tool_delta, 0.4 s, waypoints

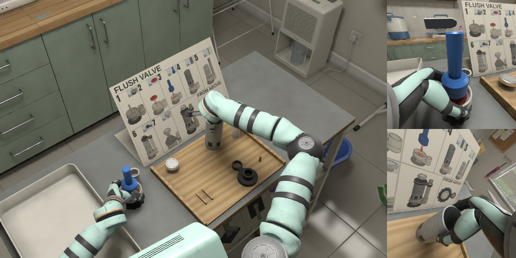R 72 1005 916, 0 100 0, 26 0 97, 54, tips 13 7 104, 20 74 105, 5 74 105. L -197 1081 694, 48 73 48, 70 0 -71, 62, tips 13 -2 105, 17 -77 106, 3 -77 106. Base. Camera 1129, 0 75 66, 100 0 0

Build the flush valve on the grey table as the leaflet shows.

R501500490500500500484t502527495i499484499m500485498 L500500500500500500485t500473497i499518500m501509500 B500500500
